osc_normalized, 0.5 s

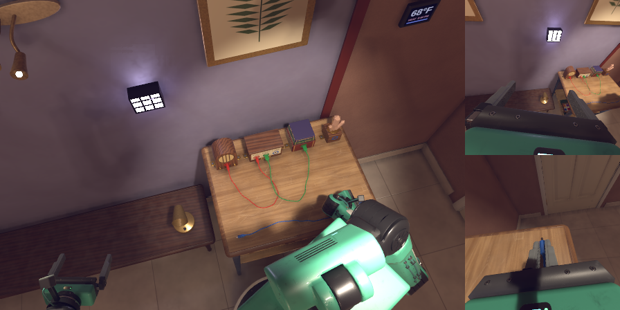R 175 -561 860, -29 -74 -61, -93 37 -1, 11. L 501 367 1445, 68 -52 -53, -64 -76 -8, 110. Base. Camera 92 154 2381, 37 -26 -89, -64 -77 -5

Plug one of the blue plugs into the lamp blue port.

[0.162, -0.088, 0.220, -0.175, 0.024, 0.547, 1.00, 0.000, 0.000, 0.000, 0.000, 0.000, 0.000, -1.00, 0.000, 0.000, 0.000]
